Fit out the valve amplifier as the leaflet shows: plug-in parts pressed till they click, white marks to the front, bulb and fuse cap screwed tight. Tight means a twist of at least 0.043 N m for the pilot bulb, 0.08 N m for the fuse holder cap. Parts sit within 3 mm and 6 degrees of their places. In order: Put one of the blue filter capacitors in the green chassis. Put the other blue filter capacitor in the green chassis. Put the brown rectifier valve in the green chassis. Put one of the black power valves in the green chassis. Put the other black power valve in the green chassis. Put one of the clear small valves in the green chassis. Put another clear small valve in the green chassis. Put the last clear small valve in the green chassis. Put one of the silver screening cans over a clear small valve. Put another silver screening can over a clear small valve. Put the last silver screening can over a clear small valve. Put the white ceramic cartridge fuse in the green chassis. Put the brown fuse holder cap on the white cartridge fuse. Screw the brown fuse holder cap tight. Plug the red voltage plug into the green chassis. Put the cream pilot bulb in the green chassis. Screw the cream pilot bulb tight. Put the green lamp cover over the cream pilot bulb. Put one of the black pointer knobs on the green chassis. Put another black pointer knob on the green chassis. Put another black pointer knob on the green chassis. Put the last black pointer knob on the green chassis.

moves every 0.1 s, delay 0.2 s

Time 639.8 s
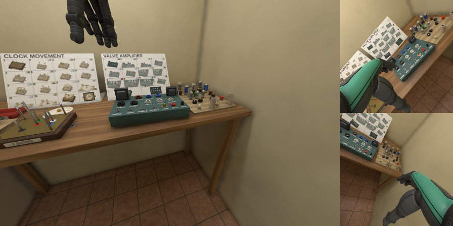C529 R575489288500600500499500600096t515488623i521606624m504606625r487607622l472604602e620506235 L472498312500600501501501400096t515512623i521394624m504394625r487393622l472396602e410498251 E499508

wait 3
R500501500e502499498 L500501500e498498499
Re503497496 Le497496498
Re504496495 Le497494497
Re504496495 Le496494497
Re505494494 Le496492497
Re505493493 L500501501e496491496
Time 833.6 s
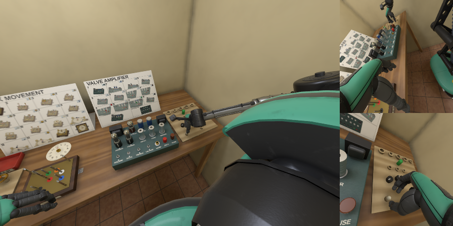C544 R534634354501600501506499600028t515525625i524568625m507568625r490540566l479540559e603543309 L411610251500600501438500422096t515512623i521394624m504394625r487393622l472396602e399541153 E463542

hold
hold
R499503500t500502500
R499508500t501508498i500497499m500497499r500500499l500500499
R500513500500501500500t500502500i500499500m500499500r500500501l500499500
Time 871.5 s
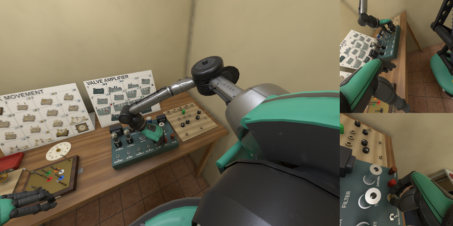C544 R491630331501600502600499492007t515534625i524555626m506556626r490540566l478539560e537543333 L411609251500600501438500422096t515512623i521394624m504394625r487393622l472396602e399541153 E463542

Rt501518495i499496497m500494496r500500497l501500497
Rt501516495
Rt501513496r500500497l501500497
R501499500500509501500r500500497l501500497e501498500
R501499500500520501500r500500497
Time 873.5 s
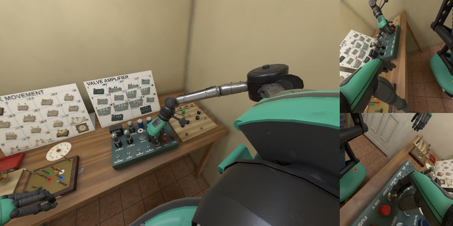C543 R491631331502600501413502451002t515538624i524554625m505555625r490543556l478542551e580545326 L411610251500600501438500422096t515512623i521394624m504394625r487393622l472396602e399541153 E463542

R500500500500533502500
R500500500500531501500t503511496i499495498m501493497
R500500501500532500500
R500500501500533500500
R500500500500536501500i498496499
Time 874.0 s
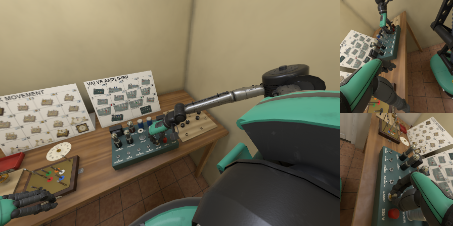C544 R491631331501600501401501512001t512538624i524553625m506556626r490543556l478542551e589544321 L411610251500600501438500422096t515512623i521394624m504394625r487393622l472396602e399541153 E463542

R500500501501542501500m499491496
R500500502501548500500t506513496m499489495
R500500502500553500500t507514495i499496498m499488494e471516515
R500500503500556500500t507512497i499498499m499489495
R500500503501557500500t509514496e452519518
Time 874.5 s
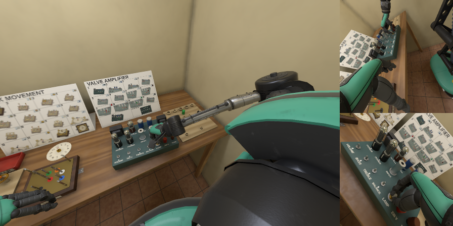C543 R491631330501600501434500575000t510539623i523551624m506558626r490543556l478542551e587549322 L411610251500600501438500422096t515512623i521394624m504394625r487393622l472396602e399541153 E463542

R501500503500554500500t509516494m499487493
R501499503500546499500
R501499503500535499500t511515495
R502499502500519499500t512515495m500487493
hold
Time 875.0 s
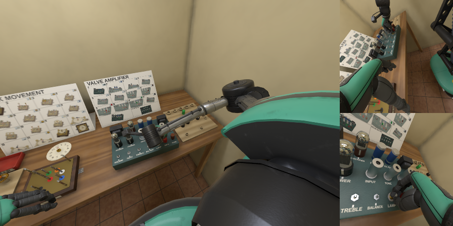C543 R491630330500600501518499598000t508540623i523547623m505557626r490543556l478542551e566559329 L411610251500600501438500422096t515512623i521394624m504394625r487393622l472396602e400541153 E463542

Rt514514495i500503501m500486493
hold
Rt510509497i500502501m501491496
Rt502502499i500501500m501498499
R503498503t500499500m500501500
Rt500499500i500502500m500502500
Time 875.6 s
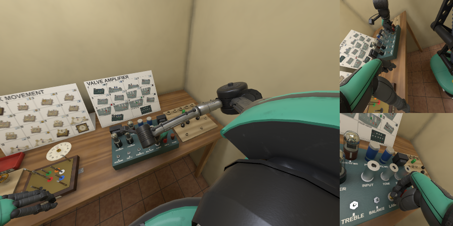C543 R490630330500600502528498596000t508541623i522547622m504556626r490543556l478542551e562561329 L411610251500600501438500422096t515512623i521394624m504394625r487393622l472396602e399541153 E463542

R503499502t501499500i500503501m500502500
Rt501499500i501504501m500502500
Rt503495500i502513502m500506499r500499502l500499501
Rt507493501i503518504m501504500r500497503l501497503
Rt507494501i503521504r500498506l500499504
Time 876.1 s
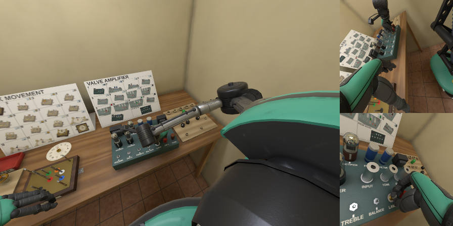C544 R490630331500600502529498596001t507537623i522546621m505559626r490543556l478542551e562561329 L411610251500600501438501422096t515512623i521394624m504394625r487393622l472396602e399541153 E463542

R501498500t504496501i500513502m501502500r500499504l500499503
R500487500t502493500i499507500m501506499l501500505
R500475502t501494500r500500502l501499504e504487503
R504465507i499500500r500500502l501500504e509482503
R510464517500501500500r500500502l500500502e517480501
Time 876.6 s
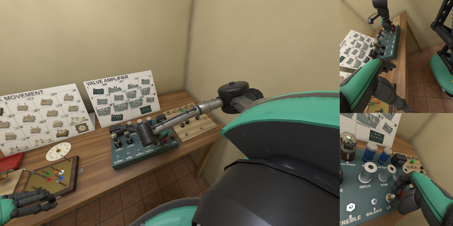C544 R491628331500600502529498596024t514528624i524569625m506566625r490540562l478539556e562560329 L411610251500600501438500422096t515512623i521394624m504394625r487393622l472396602e399541153 E463542

R520474533r500500502
R527487546r500500502
R532501554r500500502
R533510556500501500500
R534514557
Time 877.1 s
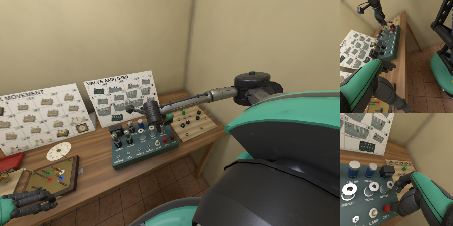C544 R498614343501600501530499596030t515524624i523569625m506569625r490540565l478539560e574551328 L411610251500600501438500422096t515512623i521394624m504394625r487393622l472396602e399541153 E463542

R533514557
R534515556e513495493
R534515556501501500500e506496497
R533515555
R531516552501501500500
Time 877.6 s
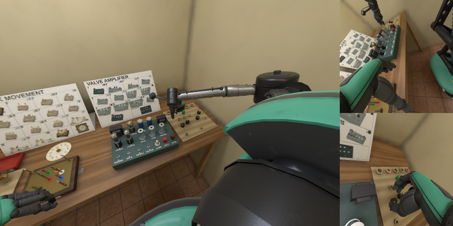C544 R516621373501600500530499595030t515524624i523569625m506570625r490540566l479539560e586548323 L411610251500600501438500422096t515512623i521394624m504394625r487393622l472396602e399541153 E463542

R527516546
R522518538
R516520528
R509519517
R504512507
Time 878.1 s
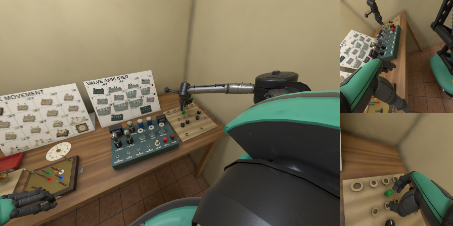C544 R531629398502600501531499595030t515524624i523569625m506570625r490540566l479539560e585549323 L411610251500600501438500422096t515512623i521394624m504394625r487393622l472396602e399541153 E463542

hold
hold
hold
hold
hold
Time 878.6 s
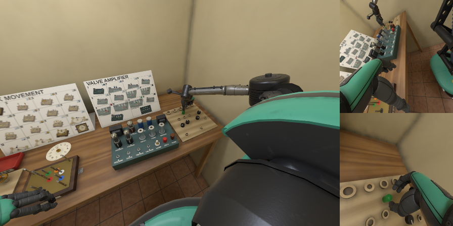C544 R534634402501600501531498595030t515524624i523569625m506570625r490540566l479539560e583551324 L411610251500600501438500422096t515512623i521394624m504394625r487393622l472396602e399541153 E463542

R499501500
hold
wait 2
R499503500499501500500
R498508501
R498512500
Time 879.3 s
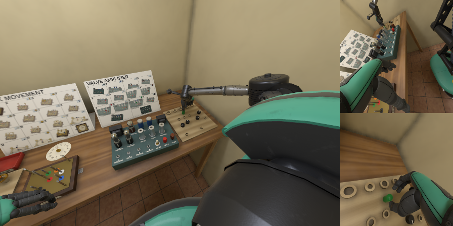C544 R534634402502600501531498595030t515524624i523569625m506570625r490540566l479539560e582551324 L411610251500600501438500422096t515512623i521394624m504394625r487393622l472396602e399541153 E463542

R499513500500500501500
R500513500
R501513500
hold
R500503500
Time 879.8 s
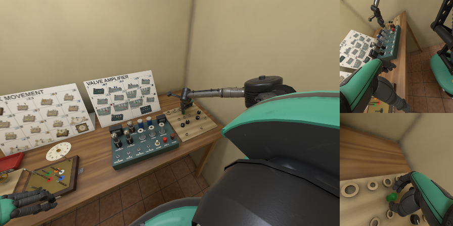C544 R533640402501600500532500595030t515524624i523569625m506570625r490540566l479539560e580554325 L411610251500600501438500422096t515512623i521394624m504394625r487393622l472396602e399541153 E463542

hold
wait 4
R501499500
hold
R500499500
hold
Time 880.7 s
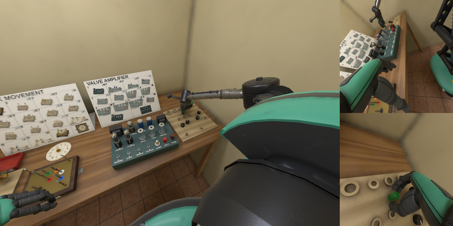C544 R533642402501600500532499595030t515524624i523569625m506570625r490540566l479539560e579554325 L411610251500600501438500422096t515512623i521394624m504394625r487393622l472396602e399541153 E463542

hold
Rt500505500i500495500m500495500
Rt500510500i500490500m500489500
Rt500502500i500498500m500499500
Rt501513496i499494498m499494497r500500498l500500498
Rt503526491i498489496m499489495r500500497
Rt504533485i498483494m499483493r500500497l501500497
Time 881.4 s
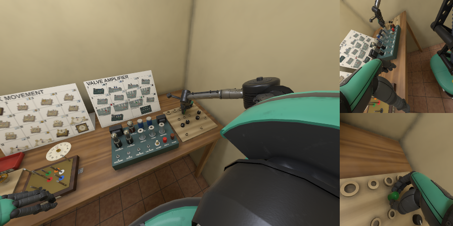C544 R533642402501600500532499595019t515530624i523563625m507563625r490540566l479539560e579554325 L411610251500600501438500422096t515512623i521394624m504394625r487393622l472396602e399541153 E463542

R499496499t504531486i498483494r500500497
R498488497i498482493r500500497l501501498
R495481492r500500497l501501498
R491478483500499500500t503529486r500500497l500500498e509488498
R485477473500497499500l500500498
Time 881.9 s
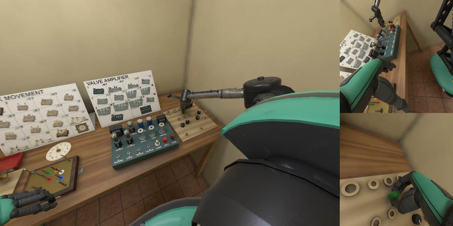C544 R533640402501600500532499595013t516535623i524563625m505562625r490540562l479540556e580554325 L411610251500600501438500422096t515512623i521394624m504394625r487393622l472396602e399541153 E463542

R479476464500496500500m500484492r500501497l500500498
R475476456499496500500
R472475451499495500500t503529487l500501498
R470475448499494500500
R469475447499494500500r499501499
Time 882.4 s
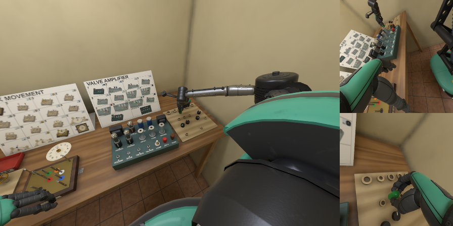C544 R524628387501600501528499596012t515535623i525562625m505562625r490541558l479540553e586549322 L411610251500600501438500422096t515512623i521394624m504394625r487393622l472396602e399541153 E463542

R469475447499494500500
R469474447499494500500e490497506
R469475446499494500500r500502499l500501499e484497509
R468475446499494499500
R469482447499495499500
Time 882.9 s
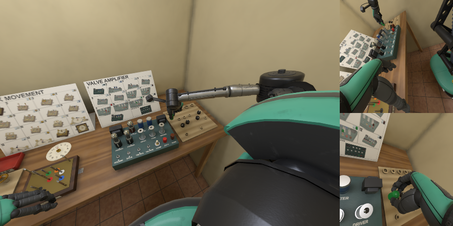C544 R508615360500600501518499598012t515535623i525562625m505562625r490542556l478541551e586547323 L411610251500600501438500422096t515512623i521394624m504394625r487393622l472396602e399541153 E463542

R470493449500495500500
R475510458499495500500
R484525473499496500500
R492532487
R498530495500499500500e493510500
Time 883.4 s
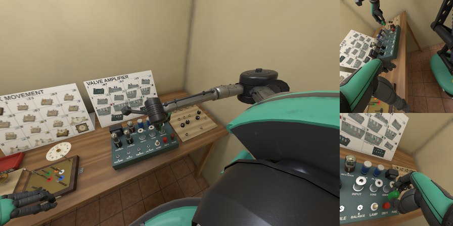C544 R493609334500600501509499600012t515535623i525562625m505562625r490544556l478542550e573550329 L411610251500600501438500422096t515512623i521394624m504394625r487393622l472396602e399541153 E463542

R500521498e496505500
hold
R500502500
hold
Ri496482493
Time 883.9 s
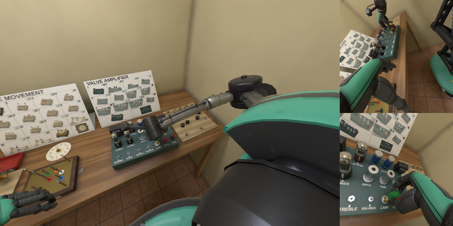C544 R491621331500600501506499600012t515535623i525562625m505562625r490544556l478542550e569555329 L411610251500600501438500422096t515512623i521394624m504394625r487393622l472396602e399541153 E463542

R500502499501500500500
R499506496504500500500
R498510495505500500500
R499514497
R500514499
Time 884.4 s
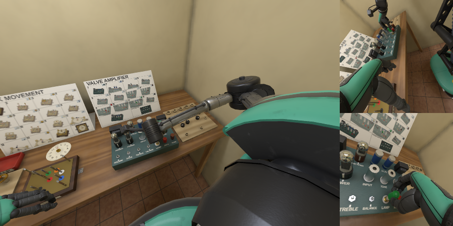C544 R490623330500600505506496600013t515534623i524562625m505562624r490544556l478542550e568556329 L411610251500600501438500422096t515512623i521394624m504394625r487393622l472396602e399541153 E463542

R500511500
R500510500
R500511500
R500511500
R500509500
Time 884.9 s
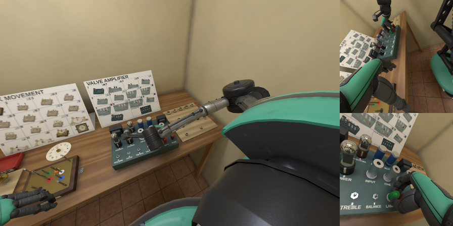C544 R490629330500600506506494600013t515534623i524562625m505562624r490544556l478542550e566559329 L411610251500600501438500422096t515512623i521394624m504394625r487393622l472396602e399541153 E463542

R501510500
hold
R500508500t504530485i497485494m500485493
hold
hold
